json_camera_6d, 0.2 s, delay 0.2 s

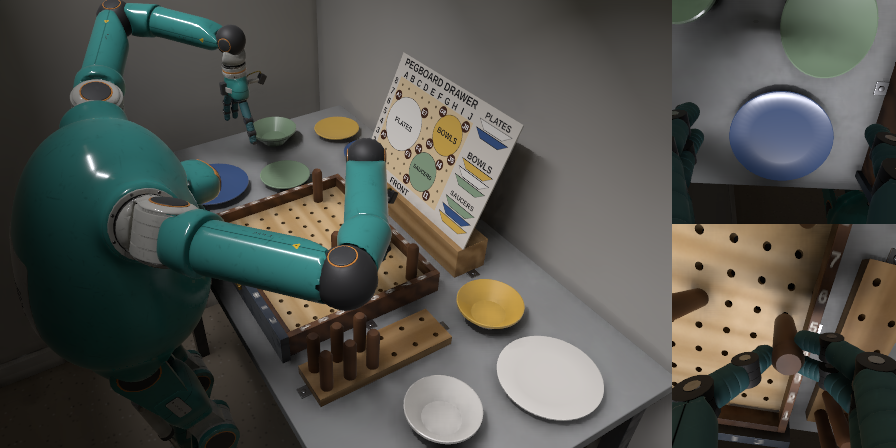R 57 66 1254, 1 79 61, 70 43 -57, 15, tips 0 -16 145, 12 16 146, -12 16 146. L -249 -258 1630, 2 78 62, 50 54 -68, 126, tips 0 75 145, 12 -74 147, -12 -74 147. Base. Camera 974, -2 -78 -62
{"right": {"position": [0.057, 0.066, 1.254], "rotation": [0.710, -0.439, 0.550, 0.704, 0.428, -0.567], "gripper": 0.015, "thumb": [0.000, -0.016, 0.145], "index": [0.012, 0.016, 0.146], "middle": [-0.012, 0.016, 0.146]}, "left": {"position": [-0.249, -0.258, 1.630], "rotation": [0.868, -0.320, 0.379, 0.496, 0.536, -0.683], "gripper": 0.126, "thumb": [0.000, 0.075, 0.145], "index": [0.012, -0.074, 0.147], "middle": [-0.012, -0.074, 0.147]}, "base": [0.000, 0.000, 0.000]}

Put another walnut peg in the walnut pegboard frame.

{"right": {"position": [0.057, 0.071, 1.258], "rotation": [0.710, -0.441, 0.549, 0.704, 0.429, -0.566], "gripper": 0.000, "thumb": [0.000, 0.002, 0.137], "index": [0.012, 0.000, 0.140], "middle": [-0.012, 0.002, 0.141]}, "left": {"position": [-0.249, -0.258, 1.630], "rotation": [0.868, -0.321, 0.379, 0.496, 0.536, -0.683], "gripper": 0.126, "thumb": [0.000, 0.075, 0.145], "index": [0.012, -0.074, 0.147], "middle": [-0.012, -0.074, 0.147]}, "base": [0.000, 0.000, 0.000]}
